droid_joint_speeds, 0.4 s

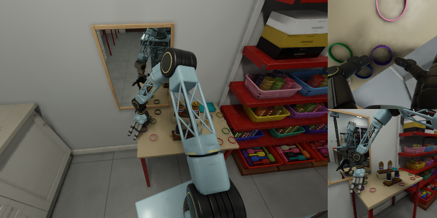R joints 10 58 23 97 -35 34 -89, 741 88 33, -1 1 -100, -54 84 2, 58, tips 0 -42 166, 30 125 157, 0 40 168, -30 125 157. Torso joints 541. Base. Camera 17 176 955, 66 -24 -71, -34 -94 0

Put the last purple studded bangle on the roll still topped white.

[-0.03, 0.07, -0.03, -0.03, -0.03, -0.05, 0.02, 0.62, 0.000, 0.000, 0.000, 0.000, 0.000, 0.000, 0.000, 0.000, 0.000, 0.000, 0.000, 0.000, 0.000, 0.000, 0.000, 0.000]
